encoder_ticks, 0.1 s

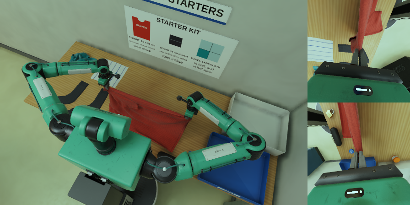R joints 99 56 -113 116 93 -76 -32, 493 -277 1152, -9 1 -100, 100 -1 -9, 4. L joints 89 61 -100 114 90 -83 -38, 495 309 1150, -10 -1 -99, -99 2 10, 4. Torso joints 871. Base. Camera -90 -242 2303, 45 16 -88, 37 -93 3
3178,2691,764,3368,3102,1180,1685,4,3059,2745,910,3350,3068,1100,1614,4,871,0,0,2048

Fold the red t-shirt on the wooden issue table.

3149,2663,758,3318,3078,1209,1669,3,3033,2717,904,3298,3046,1128,1587,1,875,0,0,2048
